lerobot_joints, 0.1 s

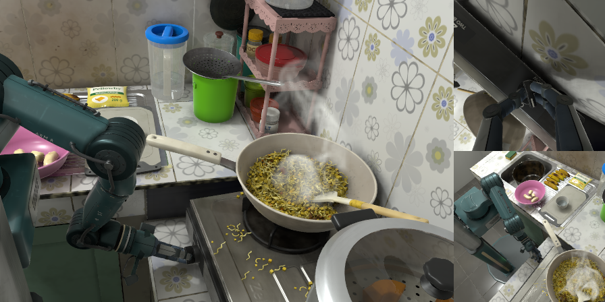R joints 14 94 106 103 -7 -97 -143, 117 -369 735, -16 -91 -38, 70 16 -70, 5, tips 0 -9 121, 10 8 123, -10 11 123. Torso joints 715. Camera -519 -247 1495, 78 -24 -58, -24 -97 8
{"j1.pos": 14.2, "j2.pos": 93.6, "j3.pos": 106.3, "j4.pos": 103.3, "j5.pos": -7.1, "j6.pos": -97.1, "j7.pos": -142.6, "grip.pos": 4, "thumb_x.pos": 0.0, "thumb_y.pos": -9.5, "thumb_z.pos": 121.1, "index_x.pos": 9.7, "index_y.pos": 8.1, "index_z.pos": 122.6, "middle_x.pos": -9.7, "middle_y.pos": 11.0, "middle_z.pos": 123.4, "t1.pos": 715.2}

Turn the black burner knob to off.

{"j1.pos": 19.1, "j2.pos": 98.1, "j3.pos": 103.8, "j4.pos": 107.0, "j5.pos": -20.7, "j6.pos": -93.4, "j7.pos": -135.5, "grip.pos": 0, "thumb_x.pos": 0.0, "thumb_y.pos": 18.7, "thumb_z.pos": 101.4, "index_x.pos": 9.7, "index_y.pos": -14.0, "index_z.pos": 109.6, "middle_x.pos": -9.7, "middle_y.pos": -16.4, "middle_z.pos": 108.1, "t1.pos": 715.3}
